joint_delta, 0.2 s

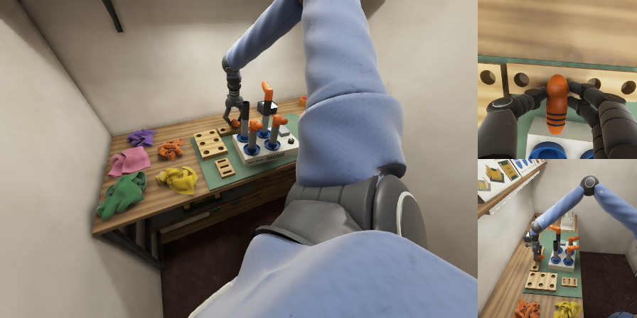R joints -43 135 5 88 -42 32 -126, 753 -691 84, 0 0 -100, -37 -93 0, 33, tips 0 -28 177, 15 28 178, -15 27 178. Torso joints 610. Base. Head -46 44. Camera 113 -67 629, 50 -51 -70, -72 -70 0

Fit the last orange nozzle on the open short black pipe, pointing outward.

R519505494502490512501482t500520493i500485496m500488495 B500500500
